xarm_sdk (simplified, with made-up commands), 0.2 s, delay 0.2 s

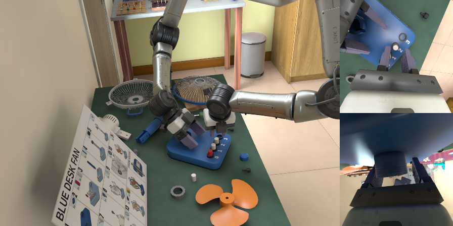R 301 8 55, -35 62 -71, -87 -49 0, 70. L 257 69 100, -19 -32 -93, -86 51 0, 29. Base. Camera 898 770 812, -45 -70 -55, -80 59 -9
right.set_servo_cartesian([301.1, 7.6, 54.7, 180.0, 45.1, -60.5])
right.set_gripper_position(629)
left.set_servo_cartesian([257.2, 68.8, 99.9, -179.9, -22.1, -120.7])
left.set_gripper_position(259)
base.move(0.0, 0.0, 0.0)

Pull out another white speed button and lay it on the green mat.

right.set_servo_cartesian([300.6, 8.6, 47.8, 179.9, 44.8, -60.6])
right.set_gripper_position(630)
left.set_servo_cartesian([254.6, 65.4, 85.0, -180.0, -22.1, -120.5])
base.move(0.0, 0.1, 0.0)
